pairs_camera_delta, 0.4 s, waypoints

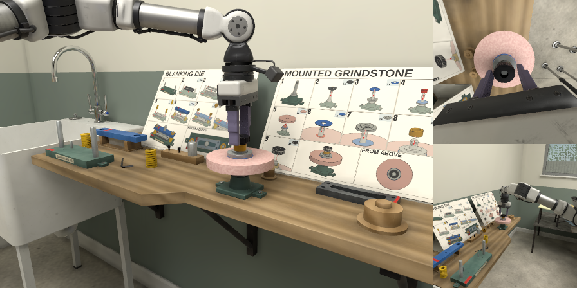R 51 -16 702, 3 97 24, -43 23 -87, 51. Base. Camera 277, -2 -97 -23

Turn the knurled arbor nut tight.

position x=+0 y=+0 z=+0 rotation rx=+0.0 ry=+0.0 rz=-0.1 grip=-20 | base forward=+0 left=+0 turn_left=+0.0
